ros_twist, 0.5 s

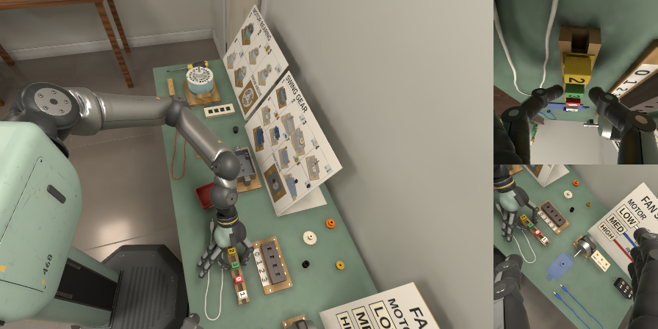R 466 -188 1187, 54 42 -73, 83 -44 36, 126, tips 0 -75 145, 23 74 147, 0 74 147, -23 74 147. L 485 11 840, 14 -58 -80, 97 24 0, 30, tips 0 25 145, 23 -103 129, 0 -23 147, -23 -103 129. Base. Camera 466 -182 1689, 6 54 -84, 100 -3 5

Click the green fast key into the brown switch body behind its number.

right_twist: {linear: {x: 0.000, y: 0.000, z: 0.000}, angular: {x: 0.00, y: 0.00, z: 0.00}}
right_gripper: {position: 0.126}
right_thumb: {thumb_x: 0.000, thumb_y: 0.000, thumb_z: 0.000}
right_index: {index_x: 0.000, index_y: 0.000, index_z: 0.000}
right_middle: {middle_x: 0.000, middle_y: 0.000, middle_z: 0.000}
right_ring: {ring_x: 0.000, ring_y: 0.000, ring_z: 0.000}
left_twist: {linear: {x: -0.001, y: 0.000, z: -0.002}, angular: {x: 0.00, y: 0.00, z: 0.00}}
left_gripper: {position: 0.003}
left_thumb: {thumb_x: 0.000, thumb_y: -0.024, thumb_z: -0.008}
left_index: {index_x: 0.000, index_y: 0.006, index_z: 0.005}
left_middle: {middle_x: 0.000, middle_y: 0.032, middle_z: -0.012}
left_ring: {ring_x: 0.000, ring_y: 0.006, ring_z: 0.005}
cmd_vel: {linear: {x: 0.000, y: 0.000}, angular: {z: 0.000}}
